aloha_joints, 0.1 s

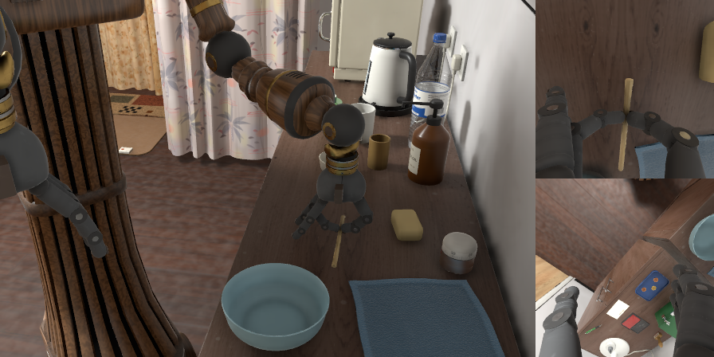R joints 52 0 61 0 -112 -90, 700 -237 1114, 0 0 -100, 0 100 0, 126, tips 0 -75 145, 23 74 147, 0 74 147, -23 74 147. L joints 22 10 64 6 -86 -142, 569 340 841, 0 5 -100, 74 67 3, 1, tips 0 11 129, 23 -87 141, 0 -7 131, -23 -85 143. Torso joints 931. Camera 1202 -276 1446, -72 50 -49, 57 82 0
[0.384, 0.172, 1.115, 0.110, -1.503, -2.483, 0.01, 0.000, 0.011, 0.129, 0.023, -0.087, 0.141, 0.000, -0.007, 0.131, -0.023, -0.085, 0.143, 0.904, 0.000, 1.056, -0.001, -1.962, -1.570, 1.00, 0.000, -0.075, 0.145, 0.023, 0.074, 0.147, 0.000, 0.074, 0.147, -0.023, 0.074, 0.147, 0.931]

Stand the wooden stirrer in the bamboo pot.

[0.334, 0.204, 1.275, 0.033, -1.627, -2.478, 0.00, 0.000, 0.007, 0.126, 0.023, -0.089, 0.140, 0.000, 0.001, 0.126, -0.023, -0.090, 0.139, 0.905, -0.001, 1.053, -0.001, -1.959, -1.570, 1.00, 0.000, -0.075, 0.145, 0.023, 0.074, 0.147, 0.000, 0.074, 0.147, -0.023, 0.074, 0.147, 0.931]
